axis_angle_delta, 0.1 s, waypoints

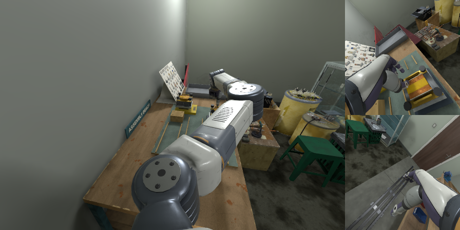R 625 1 273, 0 0 -100, 100 0 0, 96, tips 15 -12 123, 21 106 124, 4 106 125, -13 107 122, -28 104 102. L 441 857 151, 11 0 -99, -35 -94 -4, 15, tips 15 -26 124, 15 -68 125, 7 -43 74, -10 -40 66, -21 -39 59. Base. Head 83 31. Camera 61 89 553, 10 85 -52, 99 -12 0

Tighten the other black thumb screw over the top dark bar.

right position: 0.0 0.0 0.0
left position: 3.1 -1.1 0.1; rotation: -0.03 -0.21 0.98 31.5; gripper: 1.5; thumb: 0.1 -0.1 0.0; index: 0.0 -0.1 -0.1; middle: 0.0 0.0 0.0; ring: 0.0 0.0 -0.1; little: 0.0 0.0 -0.1
base: 0.0 0.0 0.0
head: -0.5 0.1
